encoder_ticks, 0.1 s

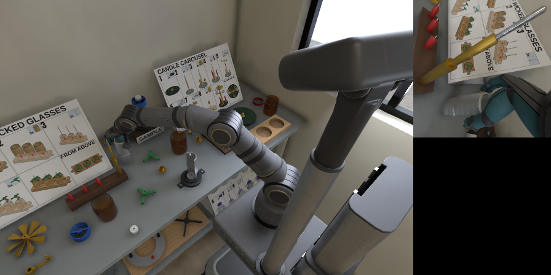R joints -28 41 5 63 -18 39 -2, 599 299 105, 16 -21 -97, 79 62 0, 62, tips 13 2 104, 17 77 106, 3 77 106. Torso joints 455. Base. Camera -135 475 816, 54 -45 -71, -64 -77 0
1729,2517,2109,2760,1845,2489,2025,62,13,2,104,17,77,106,3,77,106,455,0,0,2048

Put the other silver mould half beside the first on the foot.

1729,2518,2109,2759,1845,2489,2025,53,13,6,104,18,74,106,3,72,106,455,0,0,2048
